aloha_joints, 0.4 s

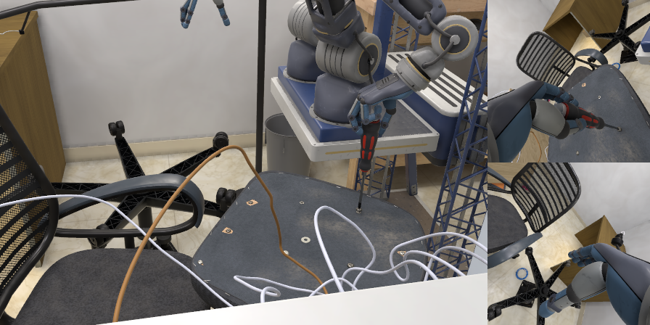R joints -18 -14 11 132 -28 32 50, 521 7 951, 0 0 -100, 100 0 0, 81, tips 13 -10 103, 18 89 104, 3 90 105, -11 90 102. L joints 32 35 -84 129 -123 -93 18, 261 425 853, 4 0 -100, -96 28 -4, 21, tips 14 -20 104, 21 -52 105, 7 -55 105, -8 -36 47. Torso joints 360. Camera 650 1224 1289, -16 -84 -51, -98 18 1
[0.550, 0.604, -1.463, 2.248, -2.143, -1.622, 0.306, 0.26, 0.014, -0.020, 0.104, 0.021, -0.052, 0.105, 0.007, -0.055, 0.105, -0.008, -0.036, 0.047, -0.309, -0.244, 0.195, 2.303, -0.492, 0.556, 0.864, 1.00, 0.013, -0.010, 0.103, 0.018, 0.089, 0.104, 0.003, 0.090, 0.105, -0.011, 0.090, 0.102, 0.360]

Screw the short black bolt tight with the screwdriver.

[0.586, 0.617, -1.199, 2.022, -2.592, -1.671, -0.200, 0.07, 0.013, -0.042, 0.097, 0.020, -0.050, 0.104, 0.005, -0.038, 0.097, -0.008, -0.036, 0.047, -0.309, -0.243, 0.196, 2.302, -0.493, 0.557, 0.865, 1.00, 0.013, -0.010, 0.103, 0.018, 0.089, 0.104, 0.003, 0.090, 0.105, -0.011, 0.090, 0.102, 0.360]
